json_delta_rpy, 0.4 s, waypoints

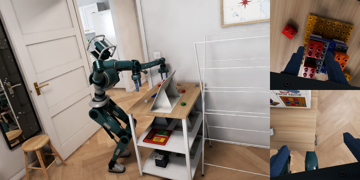R 409 -255 998, 0 0 -100, 0 -100 0, 110. L 568 390 856, 0 0 -100, 98 -20 0, 43. Base. Camera 784 -1794 1531, -24 91 -33, 97 20 -17

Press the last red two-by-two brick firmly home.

{"right": {"position": {"x": 0.0, "y": 0.0, "z": -0.2}}, "left": {"position": {"x": -1.2, "y": -0.3, "z": -22.9}}, "base": {"forward": -0.1, "left": -0.2, "turn_left": 0.0}}
